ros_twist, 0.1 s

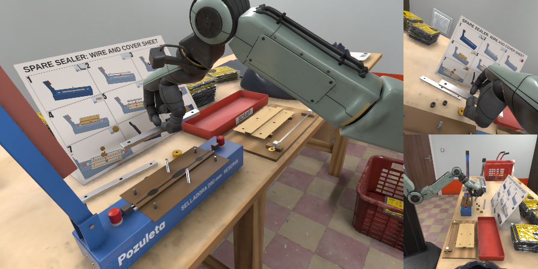R 184 634 118, -7 15 -99, 58 81 8, 2, tips 23 42 129, 24 72 130, 8 54 75, -13 52 67. Base. Camera -239 406 352, 83 28 -48, 27 -96 -9

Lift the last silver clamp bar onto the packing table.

twist: {linear: {x: 0.167, y: 0.150, z: -0.009}, angular: {x: -0.09, y: 0.06, z: -0.21}}
gripper: {position: 0.000}
thumb: {thumb_x: 0.000, thumb_y: 0.000, thumb_z: 0.000}
index: {index_x: 0.000, index_y: 0.000, index_z: 0.000}
middle: {middle_x: 0.000, middle_y: 0.000, middle_z: 0.000}
ring: {ring_x: 0.000, ring_y: 0.000, ring_z: 0.000}
cmd_vel: {linear: {x: 0.000, y: 0.000}, angular: {z: 0.00}}
